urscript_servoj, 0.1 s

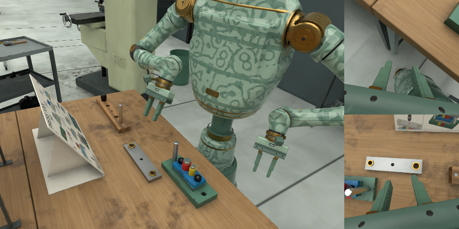R joints 25 41 -65 134 48 -114 -71, 329 -152 170, 49 1 -87, 1 -100 0, 38. L joints -12 64 -65 132 3 -82 -61, 171 280 65, 46 8 -88, 17 -99 -1, 39. Torso joints 512. Base. Camera 935 440 699, -67 -53 -52, -66 75 8
servoj([0.4329, 0.7187, -1.1426, 2.3397, 0.8398, -1.9921, -1.2358]) # right
rq_move(166) # right
servoj([-0.2034, 1.1095, -1.1340, 2.3040, 0.0603, -1.4254, -1.0588]) # left
rq_move(165) # left
set_torso([0.512])
set_base([0.000, 0.000, 0.0000])

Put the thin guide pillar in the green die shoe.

servoj([0.4097, 0.9521, -1.1070, 2.3992, 0.8075, -1.7738, -1.3224]) # right
servoj([-0.2035, 1.1094, -1.1339, 2.3040, 0.0610, -1.4265, -1.0588]) # left
set_base([0.000, 0.000, -0.0002])
